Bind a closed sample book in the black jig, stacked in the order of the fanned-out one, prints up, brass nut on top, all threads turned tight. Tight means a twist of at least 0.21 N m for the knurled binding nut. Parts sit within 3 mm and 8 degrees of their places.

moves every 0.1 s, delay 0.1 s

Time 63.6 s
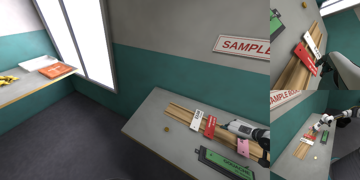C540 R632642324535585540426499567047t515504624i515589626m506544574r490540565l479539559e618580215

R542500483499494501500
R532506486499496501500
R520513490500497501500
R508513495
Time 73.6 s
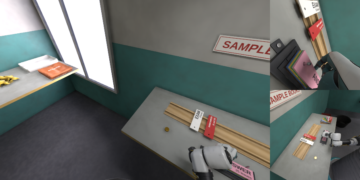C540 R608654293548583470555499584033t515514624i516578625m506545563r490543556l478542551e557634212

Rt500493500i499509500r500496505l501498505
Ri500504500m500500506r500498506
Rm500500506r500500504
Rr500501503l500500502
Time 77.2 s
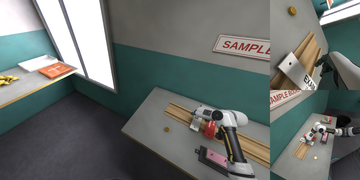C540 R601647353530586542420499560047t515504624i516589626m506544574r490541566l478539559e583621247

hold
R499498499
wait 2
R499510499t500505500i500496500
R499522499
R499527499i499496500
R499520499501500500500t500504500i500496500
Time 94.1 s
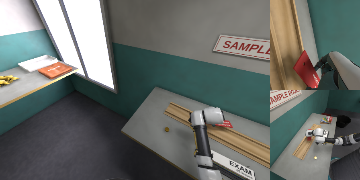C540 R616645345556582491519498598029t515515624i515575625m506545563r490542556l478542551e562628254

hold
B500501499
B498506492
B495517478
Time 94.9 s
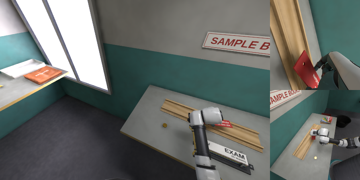C540 R614645345556582490519498598029t515515624i515575625m506545563r490542556l478542551e561628256

B486550434
B487547438
B489542446
B492531459
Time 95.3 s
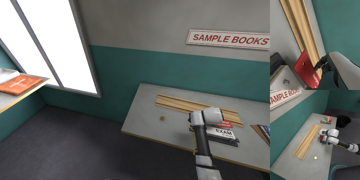C540 R617644345556582490519498598029t515515624i515575625m506545563r490542556l478542551e564628257

B494520474
B497508489
hold
hold
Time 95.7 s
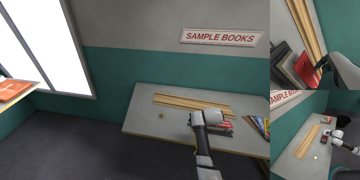C540 R617644345556582490519498598029t515515624i515575625m506545563r490542556l478542551e564628255

hold
hold
hold
hold
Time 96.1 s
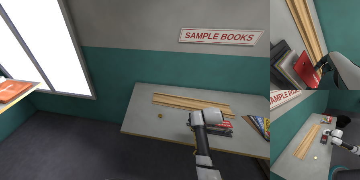C540 R616645345556582490519498598029t515515624i515575625m506545563r490542556l478542551e561628254

hold
hold
hold
R498500500
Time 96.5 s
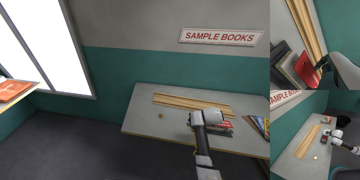C540 R616645345556582490519498598029t515515624i515575625m506545563r490542556l478542551e562628255

R497501500
R498502500
R499503499500500499500
R499503499
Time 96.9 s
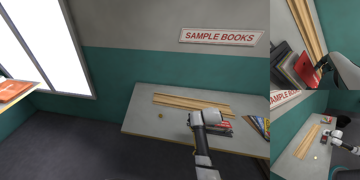C540 R616646345556582490519498598029t515515624i515575625m506545563r490542556l478542551e561628255

R499503499
R499503500
R498503499
R498503499t500518497r500501499
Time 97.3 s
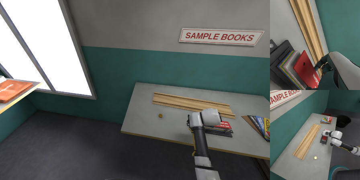C540 R616648345557582490519498598029t515515624i515575625m506545563r490542556l478542551e561629254

R499503499
R499504499
R499504499
R499504499
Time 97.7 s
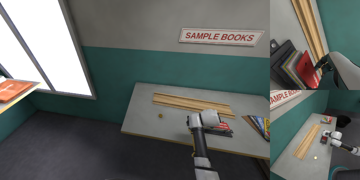C540 R616650345557582490519498598029t515515624i515575625m506545563r490543556l478542551e560629254

R499505499
R499505499
R500495500
R499494500
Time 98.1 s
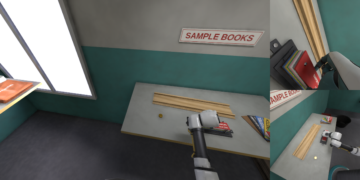C540 R616651345557582490519498598029t514515624i515574625m506545563r490543555l478542551e560629253

hold
hold
hold
hold
hold
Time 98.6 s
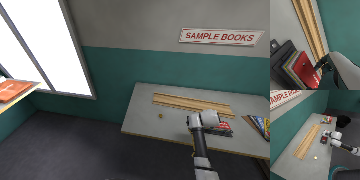C540 R616650345557582490519498598029t514515624i515575625m506545563r490543555l478542551e560629254

R498498499
hold
R498499500500501499500t503518497
hold
R498499499
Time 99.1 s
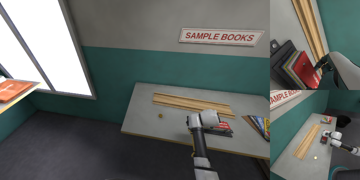C540 R616650345557582490520498598029t514515624i515575625m506545563r490543555l478542551e560629254

R498498498500500500500
R498499498
R499499498
R500499498
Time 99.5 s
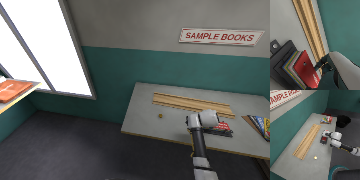C540 R615650345557581490520498598029t516515624i515574625m506545563r490543555l478542551e560629254

R500499499
R500499500
R500499501
R499499501
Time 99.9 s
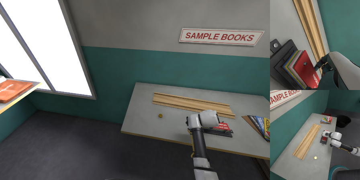C540 R616651345557581490520499598029t516515624i515574625m506545563r490543555l478542551e560629253

hold
R498499499
Rt500518497
hold
hold
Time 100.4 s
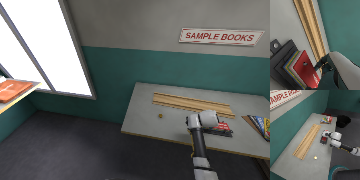C540 R616651345557581490520498598029t516515624i515574625m506545563r490543555l478542551e560629254

Rt501509499i501491499
Rt501500500i500499500
Rt501498500i500502500
Rt500496500i500504500
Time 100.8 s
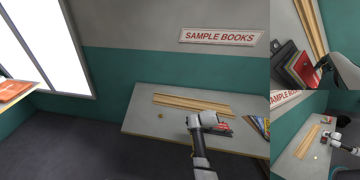C540 R616651345557581490520498598030t516515624i515575625m506545563r490543555l478542551e560629254

Rt500490500i500512500m500499503r500499502l500499501
Rt500478500i500524500m500500506r500498506l501497503
Rt500483500i500519500m500498507r500499505l500499504
Ri500511499m500500506r500499503l501498504
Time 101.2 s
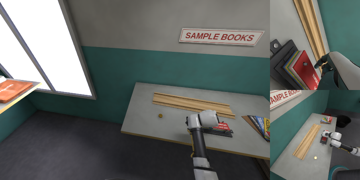C540 R616651345557581490520498598048t516503625i515588626m506544566r490541558l478541552e560629254

Rt499499500m500500505r500499505l501499506
Rr500499505l501499504
R499496499m500500502l500500503
R499491499t500501500m500500501
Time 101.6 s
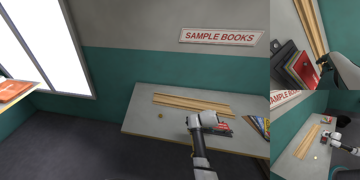C540 R616651345557581490520498598063t515493625i515599625m506544573r490540564l479539558e560629254

R499484499m500500501r500500501l500500501
R499478499
R499480499
R499487500
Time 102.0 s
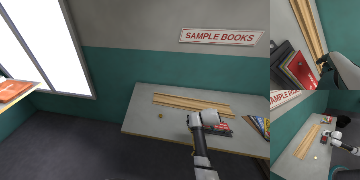C540 R616647345557581490520498598062t515494625i515599625m506544574r490540566l478539559e560629254

hold
hold
hold
hold
Rt500499500i501501500m500500504
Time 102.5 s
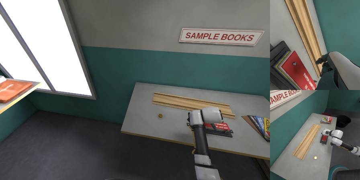C540 R616644345557581490520498598062t515494625i515599625m506544574r490540566l478539560e561628255

Rt500497499i504503500m499504522
Rt500495499i507505499m498526543
Rt500495499i507505499m499552545
Rt500496499m500553529
Rm502539509
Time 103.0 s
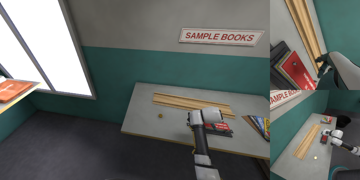C540 R616644345557581490520498598080t515490624i522604625m504565616r490540566l478539560e561628255

Rm502519500
hold
hold
Rm500501500
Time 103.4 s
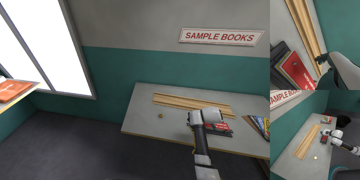C540 R616644345557581490520498598096t515488623i523606624m506605625r490540566l478539560e561628255

hold
Rt501501500i500498501m500499500
R494496500500498501500t500511501i500485501m500488500
R488492502501496503500t500512501i500489501
R479491504501494505500t500515501i500489500m500488500
R470493507501491507500t500513500i500491499m500488500
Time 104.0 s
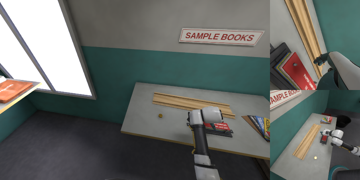C540 R614643346556582491518498598084t515496624i523594626m506597625r490540566l478539560e560628255

R462495509500488509500t500513500i500489500m500488500
R457497511500486510500t500506500i500489500m500488500
R454498511500485511500t500505500i500495500m500495500
R453498512499484512500t500501500i501500500m500499500
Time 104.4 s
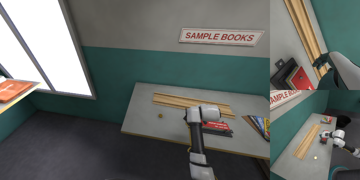C540 R600641350547588500503499600057t515511624i523583625m506583625r490540566l478539560e555629257

R453497512499484512500t500506500i500498500m500498500r500500499l500500499
R453497513498484512500t500502500r500501500l501500500
R453498513497485511500t500505500i500496500m500496500r500500499l501500499
R453498513497485511500t500501500i500499500m500499500r500500501l501500500
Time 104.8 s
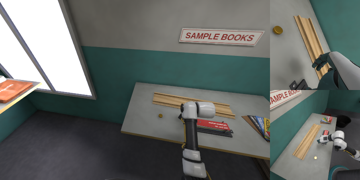C540 R581642355532595507481499598050t515515624i523580625m506580625r490540565l478539559e549628261

R453498513497485511500t500499500
R453498513496484511500t500498500m500501500l500500501
R454498513495484511500
R453498514494484511500
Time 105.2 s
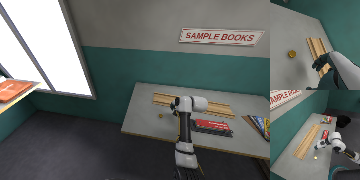C540 R562642360516598507461500592049t515515624i524579625m506579625r490540566l479539559e543625267

R457503513495486509500
R463509511495488507500
R475516506497492505500
R487519502
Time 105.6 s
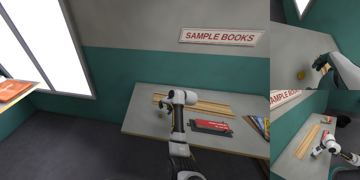C540 R545643365503600501443500582050t515514624i524579625m506579625r490540566l479539560e538619275

R495516500500499501500
R498508499
hold
hold
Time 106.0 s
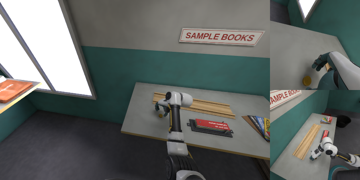C540 R542650366500600500441500580050t515514624i524579625m506579625r490540566l479539560e537619275

R501510500t500505500i500495500m500495500
R503521501
R503526500t500505500i500495500m500495500
R501520500t500504500i500495500m500495500
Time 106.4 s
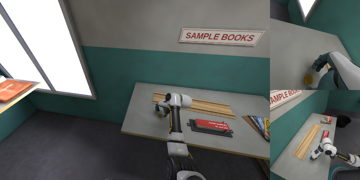C540 R542654367500600500441500580043t515517624i524575625m506576625r490540566l479539560e538620274

R500511499t500504500i500495500m500495500
Rt500504500i500495500m500495500
Rt500504500i500495500m500495500
Rt500504500i500495500m500495500
